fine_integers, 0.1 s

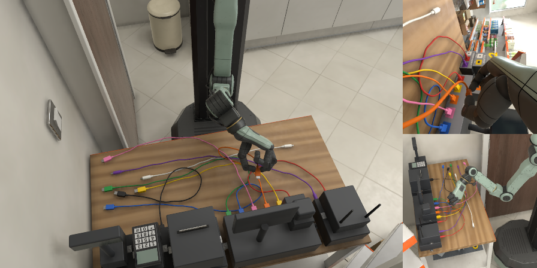R 671 36 112, 73 -6 -68, 12 99 5, 3, tips 22 41 128, 24 72 131, 8 54 76, -14 52 67. Base. Camera 1149 -178 1108, -55 4 -84, 9 100 -2
67111,3631,11238,1688,23089,-78,272,2231,4135,12820,2417,7224,13059,831,5408,7567,-1422,5217,6739,0,0,0

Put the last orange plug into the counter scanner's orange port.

69581,8260,11128,173,23151,711,0,2383,5465,12199,2640,5919,12375,830,5398,7590,-1375,5153,6767,14,0,2
